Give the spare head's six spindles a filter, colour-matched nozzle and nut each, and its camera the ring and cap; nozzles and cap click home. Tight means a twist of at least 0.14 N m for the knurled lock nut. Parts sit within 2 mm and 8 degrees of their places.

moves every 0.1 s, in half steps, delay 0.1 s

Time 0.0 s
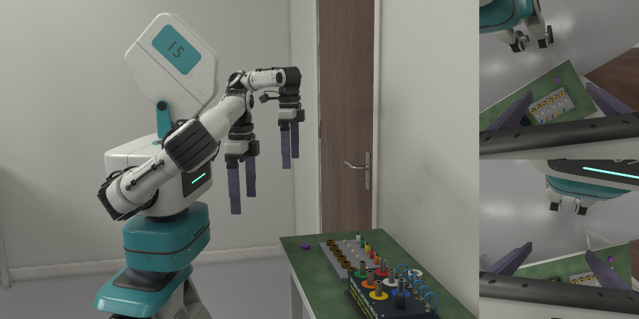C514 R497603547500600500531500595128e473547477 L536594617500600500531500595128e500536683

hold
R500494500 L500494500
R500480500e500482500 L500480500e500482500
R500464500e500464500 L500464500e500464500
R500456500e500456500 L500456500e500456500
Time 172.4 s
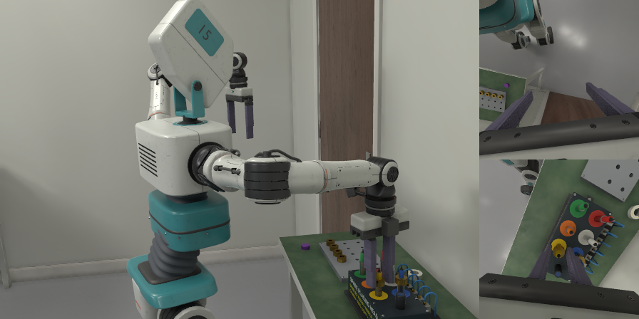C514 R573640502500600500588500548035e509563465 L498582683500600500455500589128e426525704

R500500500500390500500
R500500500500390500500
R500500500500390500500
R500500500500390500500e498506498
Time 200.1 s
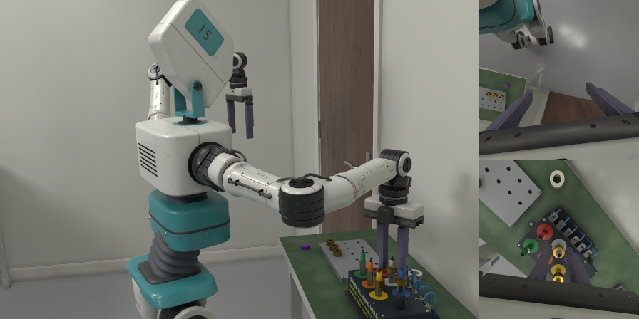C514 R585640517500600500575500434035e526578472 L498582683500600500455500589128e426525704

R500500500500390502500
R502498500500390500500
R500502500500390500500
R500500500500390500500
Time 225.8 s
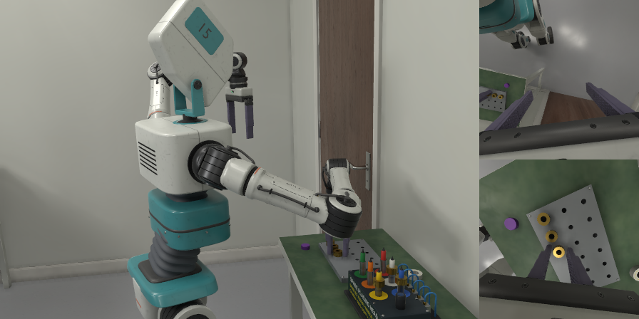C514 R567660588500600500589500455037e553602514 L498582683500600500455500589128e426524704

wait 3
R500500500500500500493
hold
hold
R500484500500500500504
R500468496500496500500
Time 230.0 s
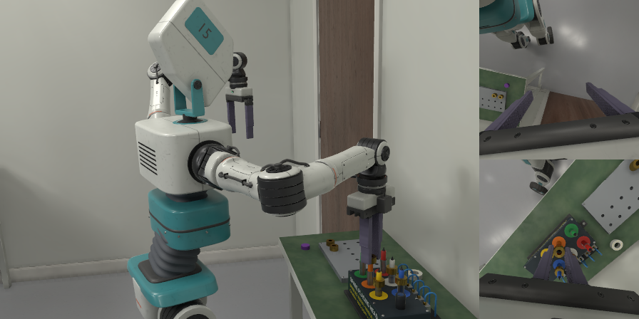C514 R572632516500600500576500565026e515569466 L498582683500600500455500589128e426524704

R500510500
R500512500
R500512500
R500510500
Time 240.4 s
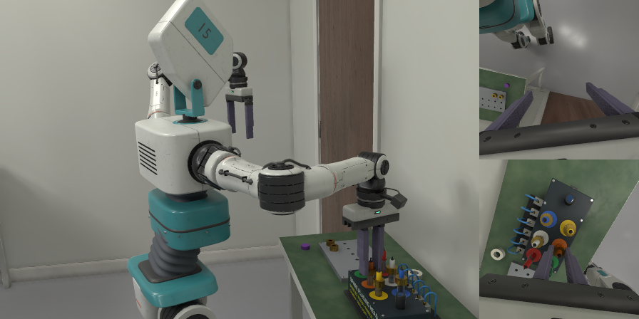C514 R572640516500600500404500474026e515569466 L498582683500600500455500589128e426524704

R502500498500612500500e502506500
R502500498500604500510
R500500498500564500509
R500500498500524500500
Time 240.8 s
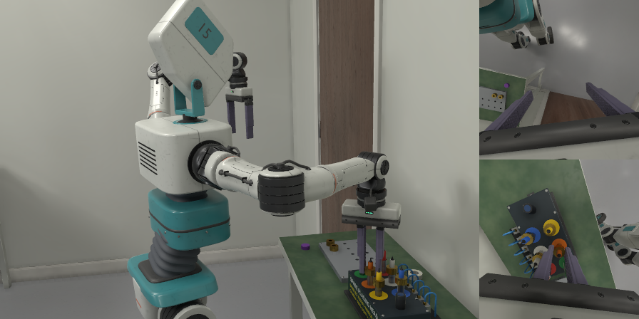C514 R572640516500600501412500548026e515569466 L498582683500600500455500589128e426524704

hold
R500500502500492500500
R500500502500452500500
R500500500500412500500
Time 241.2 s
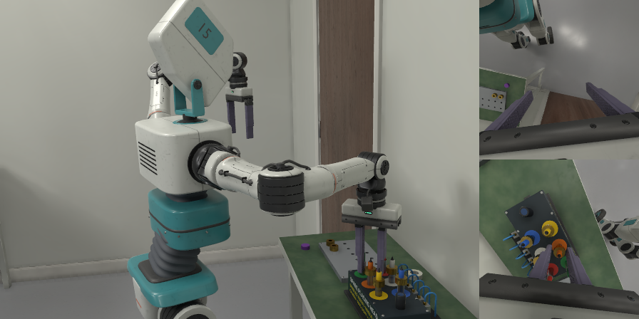C514 R572640516500600500411500546035e515569466 L498582683500600500455500589128e426524704

R500500500500394500500
R500500500500390500500
R500502500500390500500
R500502500500390498500
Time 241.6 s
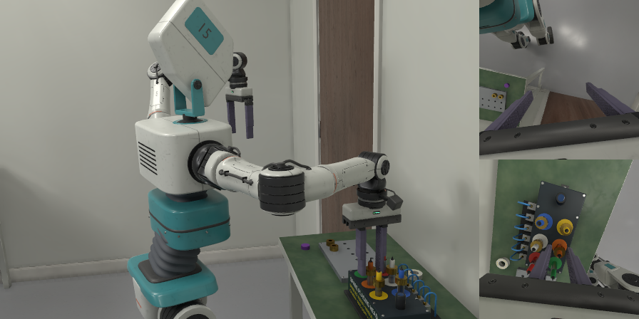C514 R572640516500600500405500470035e515569466 L498582683500600500455500589128e426524704

R500500500500390498500
R500498500500390500500
R500500500500390500500
R500500500500390500500
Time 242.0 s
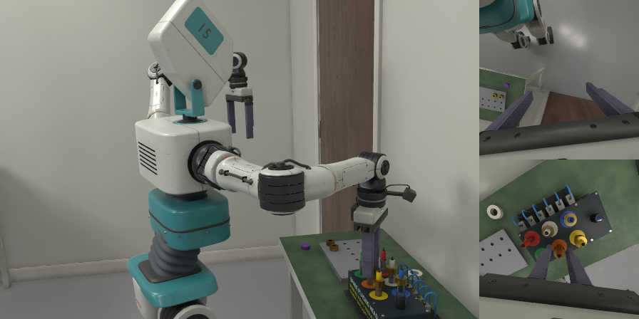C514 R572640516500600500458500409035e515569466 L498582683500600500455500589128e426524704

R500500500500390500500
R500500500500388500500e500506498
R500500500500388498500
R500500500500390498500
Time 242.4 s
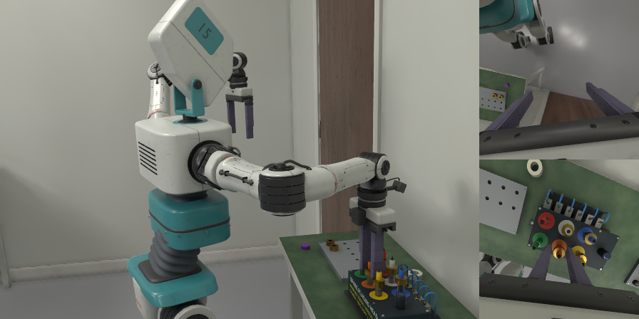C514 R572640516500600500539500408035e516569466 L498582683500600500455500589128e426524704

R500500500500390500500
R500500500500390500500
R500500500500390500500
R500500500500390500500
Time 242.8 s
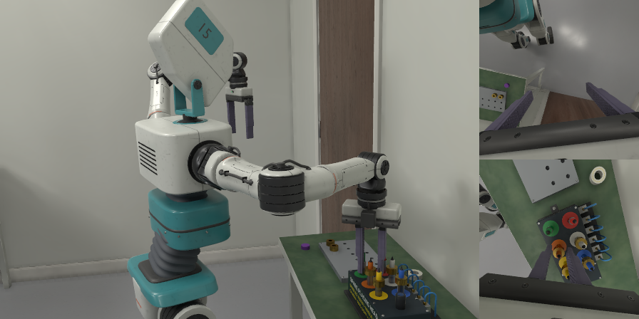C514 R572640516500600500594500466035e515569466 L498582683500600500455500589128e426524704

R500500500500390500500
R500500500500390500500
R500500500500390500500
R500500500500390500500
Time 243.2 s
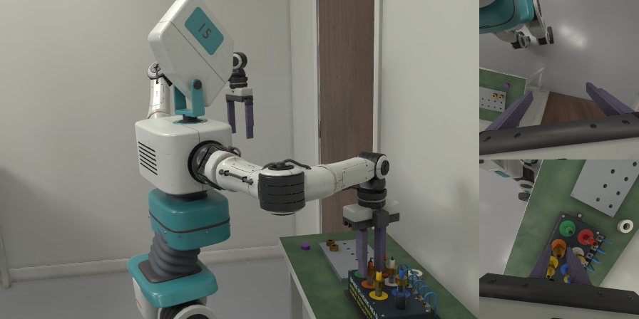C514 R572640516500600500589500546035e515569466 L498582683500600500455500589128e426524704

R500500500500390500500e500506498
R500500500500390500500
R500500500500390500500
R500500500500390500500
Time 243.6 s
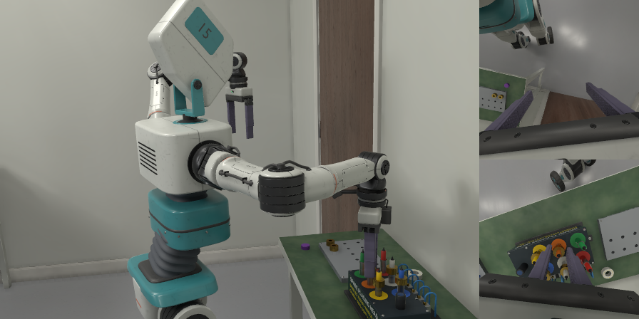C514 R572640516500600500526500596035e515570466 L498582683500600500455500589128e426524704

R500500500500390498500
R500500500500398498500
R500500500500436500500
R500500500500476500500
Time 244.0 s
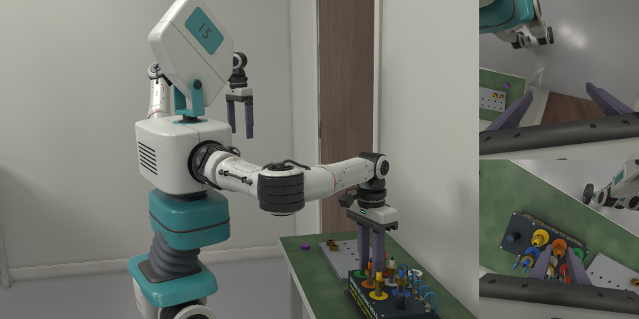C514 R572640516500600501453500588035e515569466 L498582683500600500455500589128e426524704

hold
R500500500498500500482
hold
R500500500
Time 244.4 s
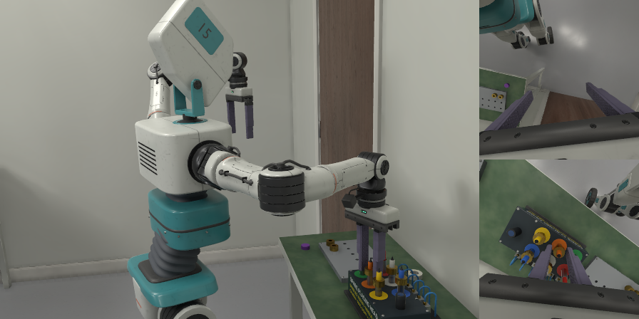C514 R572640516500600500448500586034e515569466 L498582683500600500455500589128e426524704

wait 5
R500500498
hold
hold
R500500498500546500500
R500500498500592500500
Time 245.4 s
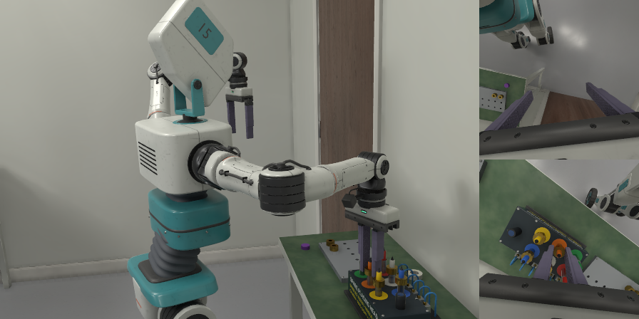C514 R572640516500600500448500586026e516569466 L498582683500600500455500589128e426524704

R498500498500610500500
R498500498502610500500
R498500500502610500500
R498500500500610500500e500506498
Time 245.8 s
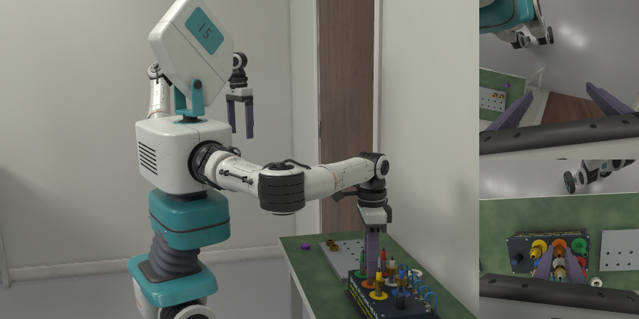C514 R572640516500600500520500598026e515569466 L498582683500600500455500589128e426524704

R500500500500610500500
R500500500502610500500
R500500500502610500500
R500500500500610500500
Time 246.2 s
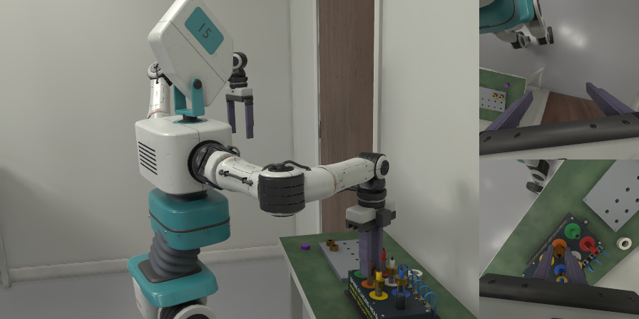C514 R572640516500600500586500551026e515569466 L498582683500600500455500589128e426524704

R500500500500612500500
R500500500502612500500
R500500500500610500500
R502500500500610500500
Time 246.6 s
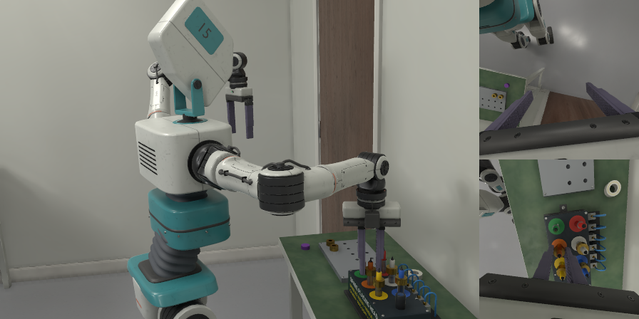C514 R572640516500600500596500471026e515569466 L498582683500600500455500589128e426524704

R502500500500610500500
R502500500500610500500
R502500500500610500500
R502500500500610500500e500506498
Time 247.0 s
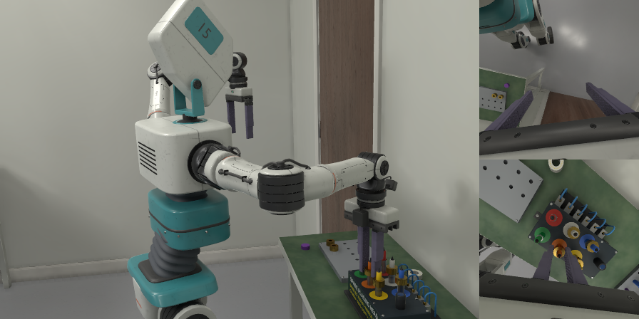C514 R571641516500600500544500410026e515569466 L498582683500600500455500589128e426524704

R502500500500610500500
R502500500500610500500
R502500498500612500500
R502500498500612500500
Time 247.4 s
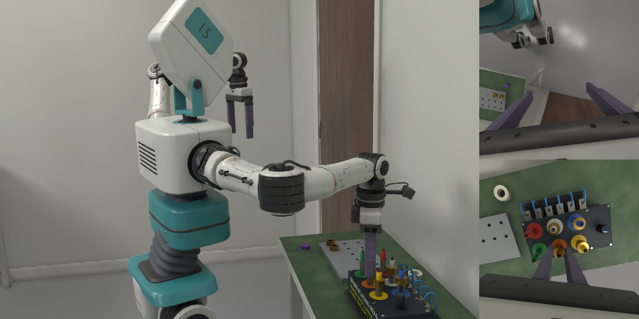C514 R571641516500600500464500407026e515569466 L498582683500600500455500589128e426524704

R502500498500610500500
R502500498500610500500
R502500498500610500500
R502500498500610500500
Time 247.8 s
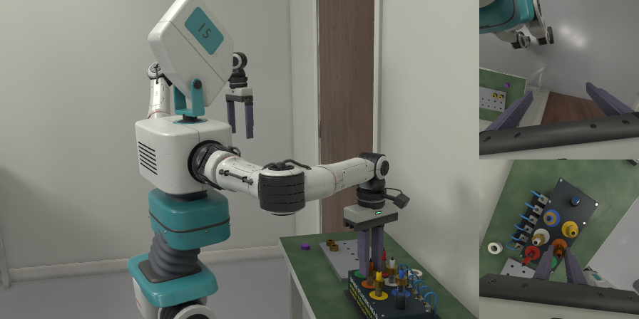C514 R572641516500600500407500464026e515569466 L498582683500600500455500589128e426524704

R502500498500612500500
R500500498500604500510
R500500498500564500509
R500500498500524500500
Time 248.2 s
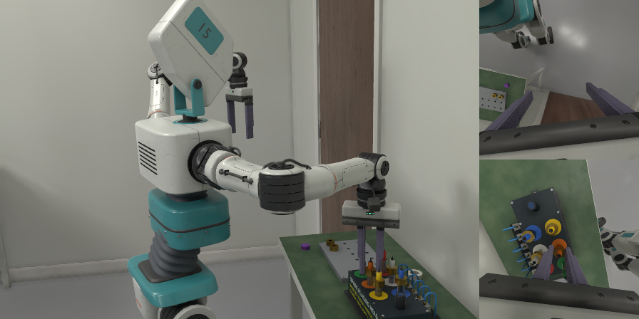C514 R572641516500600500409500542026e515569466 L498582683500600500455500589128e426524704

hold
R500500500500492500500
R500500500500452500500e500508498
R500500500500412500500
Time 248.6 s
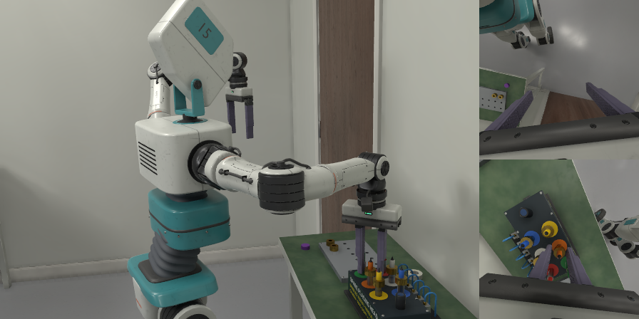C514 R572641516500600500413500550035e515568466 L498582683500600500455500589128e426524704

R500500500500394500500
R500502500500390500500
R500500500500390500500
R500500500500390498500
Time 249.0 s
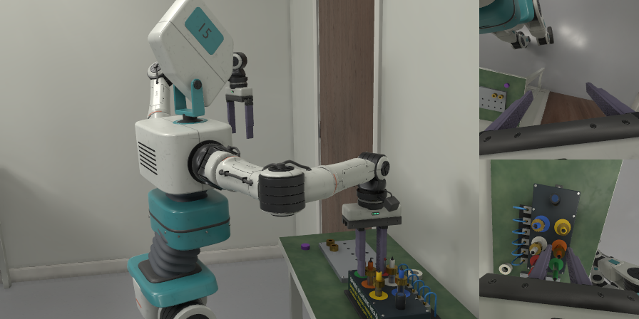C514 R572641516500600500402500479035e515569466 L498582683500600500455500589128e426524704

R500500500500390498500
R500500500500390500500
R500500500500390500500
R500500500500390500500
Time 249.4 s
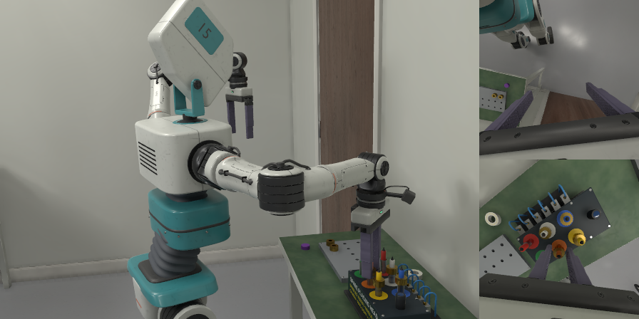C514 R572641516500600500449500414035e515569466 L498582683500600500455500589128e426524704

R500500500500388500500
R500500500500388500500
R500500500500390500500
R500500500500390500500
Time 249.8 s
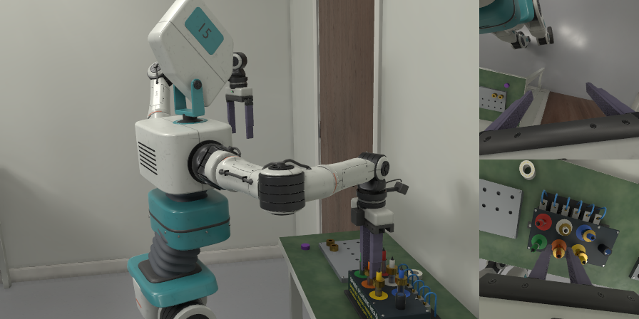C514 R572641516500600500529500404035e515569466 L498582683500600500455500589128e426524704

R500500500500390500500e498508496
R500500500500390500500
R500500502500390500500
R500500500500390500500
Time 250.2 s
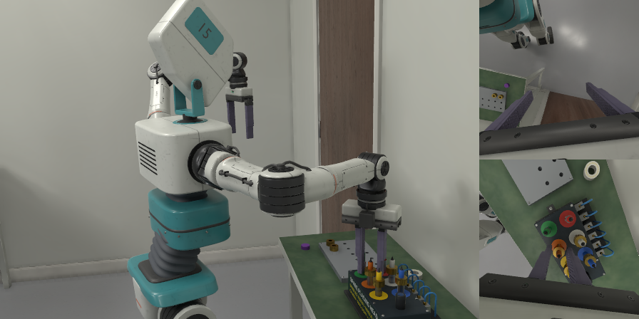C514 R572641516500600500590500457035e515570466 L498582683500600500455500589128e426524704

R500500500500390500500
R500500500500390500500
R500500500500390500500
R500500500500390500500
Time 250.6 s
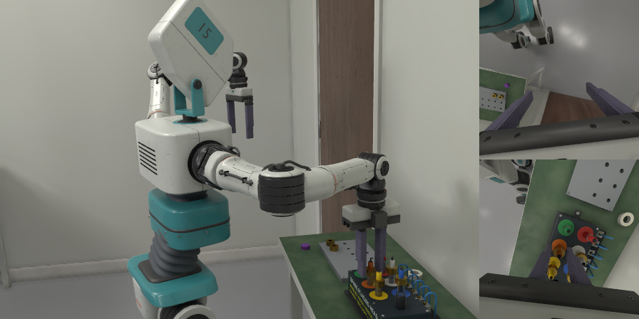C514 R572641516500600500593500537035e515569466 L498582683500600500455500589128e426524704

R500500500500390500500
R500500500500390500500
R500500500500390500500
R500500500500390500500
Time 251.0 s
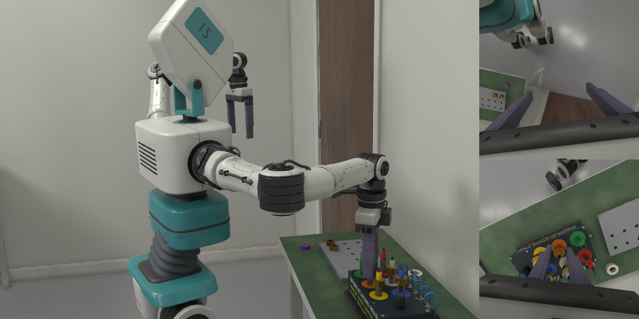C514 R572641516500600500536500593035e515569466 L498582683500600500455500589128e426524704

R500500500500390500500
R500500500500396500500
R500500500500436500500
R500500500500478500500
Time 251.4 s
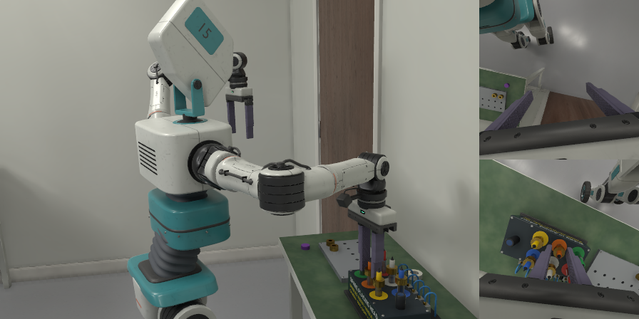C514 R572641516500600500457500590035e515569466 L498582683500600500455500589128e426524704

hold
R500500500500500500482
hold
hold
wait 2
